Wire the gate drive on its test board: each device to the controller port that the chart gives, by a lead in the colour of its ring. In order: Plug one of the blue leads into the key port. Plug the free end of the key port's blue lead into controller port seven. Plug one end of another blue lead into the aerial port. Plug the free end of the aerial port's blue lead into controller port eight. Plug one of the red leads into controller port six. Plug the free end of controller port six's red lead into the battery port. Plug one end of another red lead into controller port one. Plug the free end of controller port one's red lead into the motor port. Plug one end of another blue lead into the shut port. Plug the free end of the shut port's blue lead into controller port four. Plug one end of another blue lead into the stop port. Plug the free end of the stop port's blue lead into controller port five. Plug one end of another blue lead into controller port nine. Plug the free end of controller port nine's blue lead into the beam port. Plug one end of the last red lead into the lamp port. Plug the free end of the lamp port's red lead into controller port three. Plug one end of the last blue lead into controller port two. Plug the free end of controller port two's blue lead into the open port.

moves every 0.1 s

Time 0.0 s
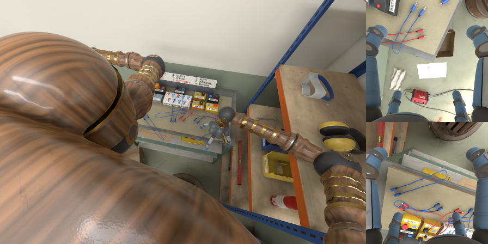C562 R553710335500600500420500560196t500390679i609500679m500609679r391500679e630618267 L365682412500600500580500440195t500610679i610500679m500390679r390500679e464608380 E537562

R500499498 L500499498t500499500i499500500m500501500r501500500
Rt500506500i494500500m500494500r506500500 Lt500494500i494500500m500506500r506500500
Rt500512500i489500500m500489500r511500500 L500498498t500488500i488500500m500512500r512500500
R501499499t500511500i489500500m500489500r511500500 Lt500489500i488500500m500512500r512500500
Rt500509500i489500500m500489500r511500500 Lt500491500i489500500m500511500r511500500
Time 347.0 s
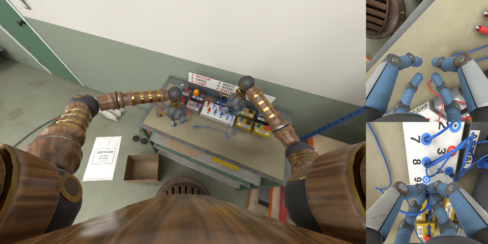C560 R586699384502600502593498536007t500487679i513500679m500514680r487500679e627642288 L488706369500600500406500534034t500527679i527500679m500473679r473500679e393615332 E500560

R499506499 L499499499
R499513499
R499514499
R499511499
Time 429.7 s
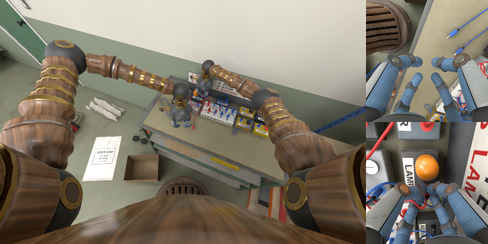C560 R540708436500599511593496537007t500489679i511501678m502516680r484497681e589614340 L497683353501600499429501570034t500527679i526500679m500473679r474500679e402570349 E500560

R502503497t500518489i475499484m498471481r530503481
R502503500t500520487i472499481m498468478r533503478
R501503502t500520487
R501503501m498468478r533503478
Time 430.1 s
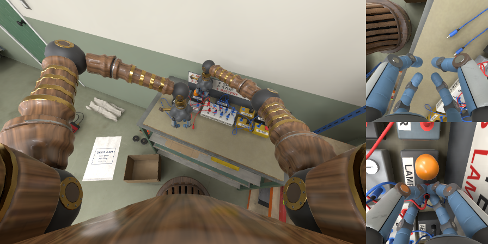C560 R540708436500599511593496537006t500490678i510501678m502515680r484497680e589614340 L497683353501600499429501570034t500527679i526500679m500473679r474500679e402570349 E500560

R502503500
R501504499
R500504499
hold
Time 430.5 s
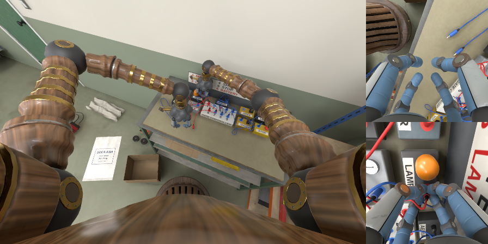C560 R540708436500599511593496537006t500490678i510501678m502515680r485497680e589614340 L497683353501600499429501570034t500527679i526500679m500473679r474500679e402570349 E500560

R501505499
hold
hold
R500500498
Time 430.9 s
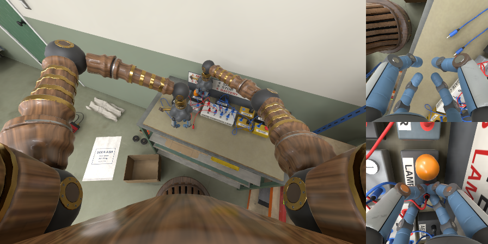C560 R540708436501599511593496537006t500490678i510501678m502515680r485497680e589614340 L497683353501600499429501570034t500527679i526500679m500473679r474500679e402570349 E500560

R499496497
R498496500
R497497502t500515491i480499487m498475484r526503484
R497499502i479499487m498474484
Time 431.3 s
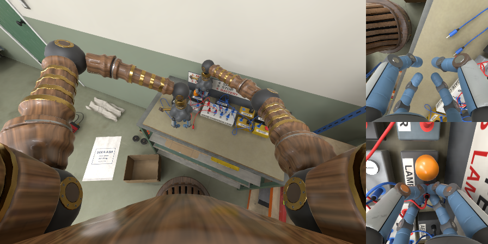C560 R539708436501599510593495537006t500490679i510501678m502515680r484497680e589614339 L497683352501600499429501570034t500527679i526500679m500473679r474500679e401570348 E500560

R498501501t500517489i476499484m498471481r529503481
R500503501t500519488i473499482m498469479r532503479
R501505502t500520487i472499480m498468478r533503478
R501505502
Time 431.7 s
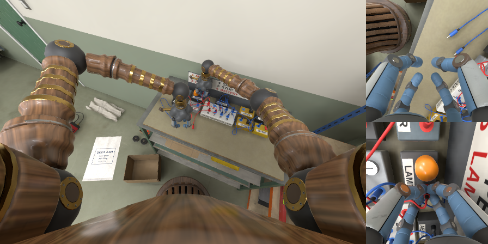C560 R539708437501599510593495537006t500490679i510501678m501515680r485497680e587614340 L497683353501600499429501570034t500527679i526500679m500473679r474500679e402570349 E500560

hold
hold
R499500500
R498496499
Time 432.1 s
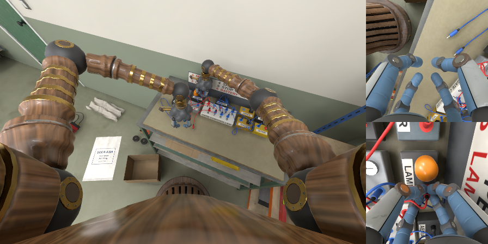C560 R539708437501599510593495537006t500490678i510501678m501515680r485497680e587614340 L497683353501600499429501570034t500527679i526500679m500473679r474500679e402570349 E500560

R500496499
R502497498
R502499498
R501501499
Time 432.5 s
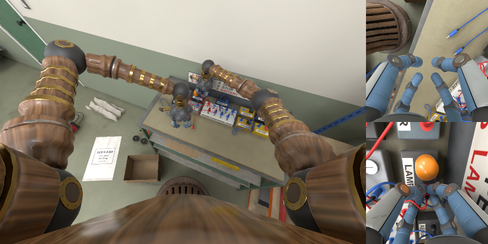C560 R540708436501599510593496537006t500490678i510501678m501515680r485497680e589614339 L497683352501600499429501570034t500527679i526500679m500473679r474500679e401570349 E500560

R501503501
R502505502
hold
hold
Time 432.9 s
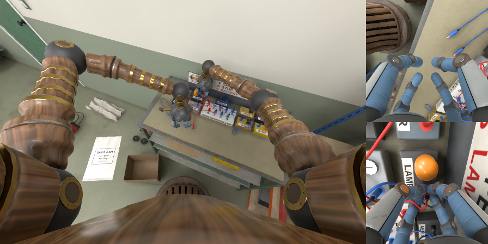C560 R540708437500599510593496537006t500490678i510501678m501515680r485497680e588615340 L497683353501600499429501570034t500527679i526500679m500473679r474500679e402570350 E500560

R501500500
R500496499
R497496498
R495497497
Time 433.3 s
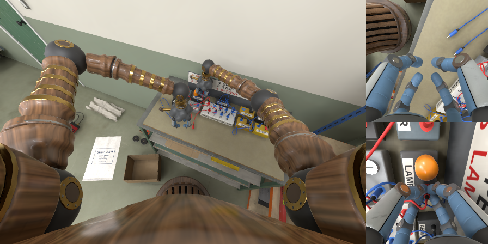C560 R539708436501599510593496537006t500490678i510501678m501515680r485497680e589614339 L497683352501600499429501570034t500527679i526500679m500473679r474500679e401570348 E500560

R496499497e494497503
R497501498
R499503500
R501505501
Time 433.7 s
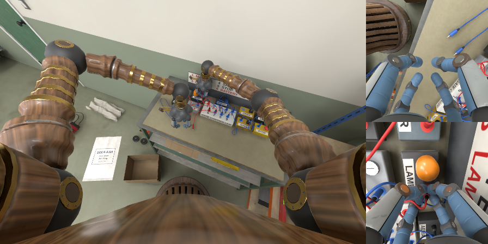C560 R539708436501599511593495537006t500490678i510501678m502515680r485497680e588614339 L497683352501600499429501570034t500527679i526500679m500473679r474500679e401570349 E500560

hold
hold
hold
hold
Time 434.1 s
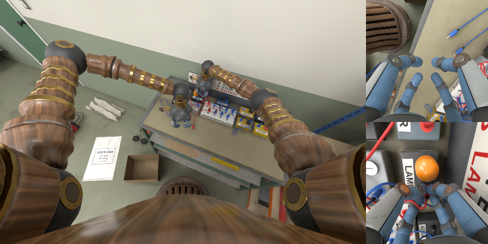C560 R539708437501599511593495537006t500490678i510501678m501515680r485497680e588614340 L497683353501600499429501570034t500527679i526500679m500473679r474500679e402570349 E500560

R498496498
R497488497
R498481498
R501479499
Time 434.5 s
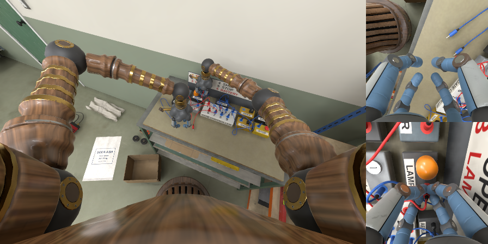C560 R539706436501599511593495537006t500490678i510501678m502515680r484497680e590613339 L497683352501600499429501570034t500527679i526500679m500473679r474500679e401570348 E500560

R501486498t500514491i480499487m498475484r526503484
Rt500514492i481499488m498476485r525503485
hold
hold
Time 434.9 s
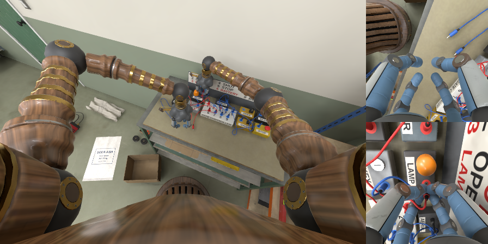C560 R539701436501599511593495537007t500490679i510500678m502515680r484497680e592612339 L497683352501600499429501570034t500527679i526500679m500473679r474500679e402570349 E500560

hold
hold
R500502497t500512493i483499490m498479488r522503487
R501505496t500511494i486500492m498481489r520503489
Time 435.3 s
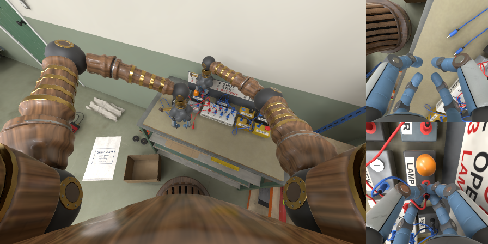C560 R539702436501599511593495537007t500489679i510500678m502516680r484497681e591613339 L497683352501600499429501570034t500527679i526500679m500473679r474500679e402570348 E500560

R501508497t500510494i487500492m498482490r519503489
R500510498t500509495i488499493m498483491r517503491e491500503
R499509498t500508495i489499493m499484491
R499505499i490499494m499485492r516503492
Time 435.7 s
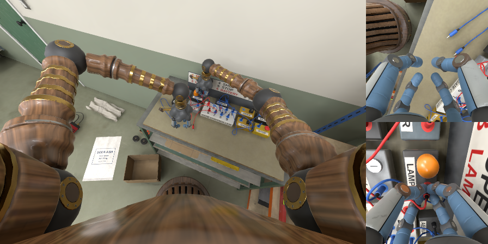C560 R539706435501599511593495537007t500489679i511501678m502516681r484497681e591613339 L497683352501600499429501570034t500527679i526500679m500473679r474500679e402570349 E500560

R500503499t500508496
R500501498r515503492
R500500498t500507496i490500495m498486492
hold
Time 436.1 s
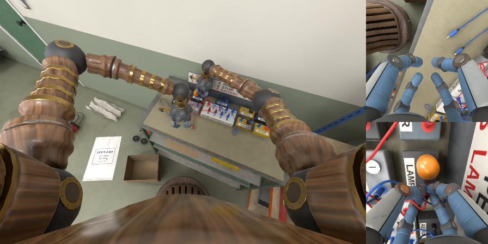C560 R539707435501599511593495537008t500489679i511500678m502516681r484497681e590614339 L497683352501600499429501570034t500527679i526500679m500473679r474500679e402570349 E500560

R500500500
R500501501
R500501502i491499495m498486493
R500501502t500508496i489499494m498485492r516503492
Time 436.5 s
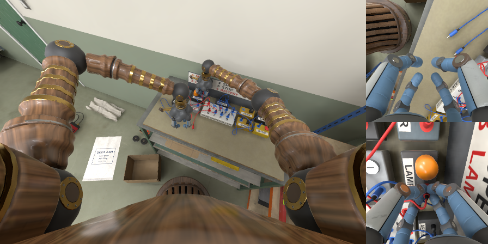C560 R539707436501599511593495537008t500489679i511501679m501516680r484497681e589614339 L497683352501600499429501570034t500527679i526500679m500473679r474500679e402570349 E500560

Rt500509495i488499493m499483491r517503491
Rt500510495i487500492m499482490r519503490
hold
hold
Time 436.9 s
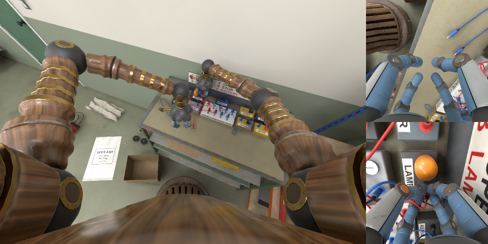C560 R539707437501599511593496537007t500489679i511501678m501516680r484497681e588614340 L497683353501600499429501570034t500527679i526500679m500473679r474500679e402570349 E500560

R500501499t500517489i476499484m499471482r530503481
Rt500527480i463499470m499457467r543503466
R500503499t500532475i457499462m498452459r549503458
R500506500
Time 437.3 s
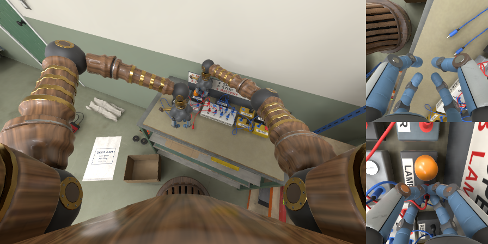C560 R539708437501599511593495537003t500492677i508503677m504514680r488493678e588614340 L497683353501600499429501570034t500527679i526500679m500473679r474500679e402570349 E500560

R500508500r545507462
R501508499t500527479i461497465m497455461r543507463
R501511498
R502511497t500500503i500496503m501500500r504506501
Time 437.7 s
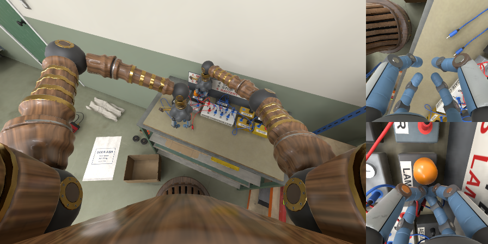C560 R539710438500599511593495537000t500494676i507505676m496509677r489494678e587615339 L497683352501600499429501570034t500527679i526500679m500473679r474500679e402570349 E500560

Rr499506501
Rt500501502i498495502
Rt500506501i491496500
Rt500506500i489497498
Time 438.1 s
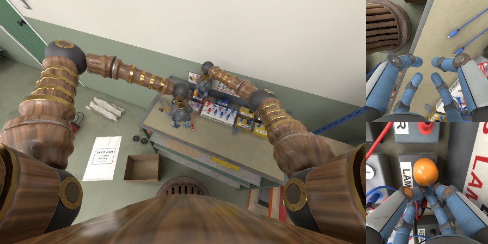C560 R539711438500599511593495537000t500493680i513503682m499511678r486494680e587615340 L497683353501600499429501570034t500527679i526500679m500473679r474500679e402570349 E500560

Rt500514493i477497487m501486492r519506490
Rt500525481i458497471m501467478r538504475
R501500499500500500500t500535470i444497452m501454461r550504458
R500499499m501456462
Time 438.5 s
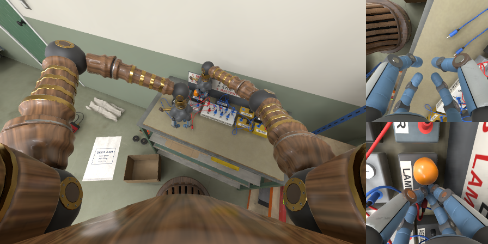C560 R539710438500599512593496537000t500495680i510504683m498508677r487495679e587615339 L497684353501600499429501570034t500527679i526500679m500473679r474500679e402570349 E500560

Rt500534472
Ri447496454m503460465
hold
Rt500534473
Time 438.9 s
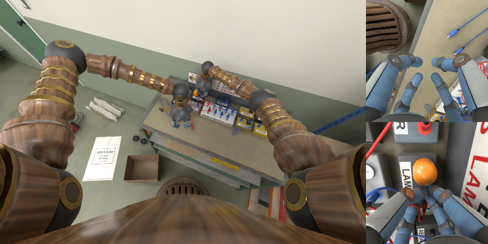C560 R539710437500599512593496537000t500495679i509504682m497507676r488495679e587615339 L497683352501600499429501570034t500527679i526500679m500473679r474500679e402570349 E500560

hold
hold
hold
hold
hold
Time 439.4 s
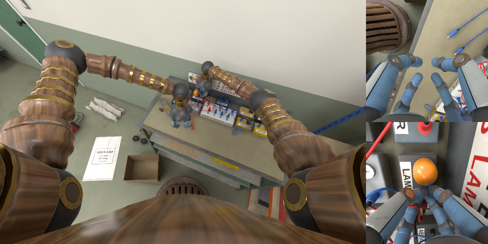C560 R539710437500599512593496537000t500495679i509504682m497507676r488495679e587615339 L497683352501600499429501570034t500527679i526500679m500473679r474500679e402570349 E500560

hold
hold
hold
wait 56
R500496497
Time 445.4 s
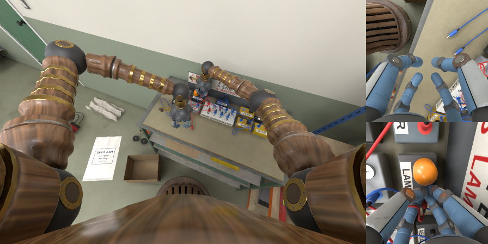C560 R539710437500599512593496537000t500495679i509504682m497507676r488495679e587615339 L497683352501600499429501570034t500527679i526500679m500473679r474500679e402570349 E500560

R500490496
R499480495m503460464
R498472494
R498467493e508488504
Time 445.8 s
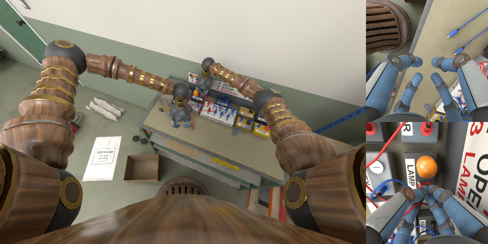C560 R538701435500599512593496537000t500495679i508505682m496507676r488496679e591614338 L497683352501600499429501570034t500527679i526500679m500473679r474500679e401570349 E500560

R497466493e508486504
R497465493e506486505
R497465493
R497467493m504460465
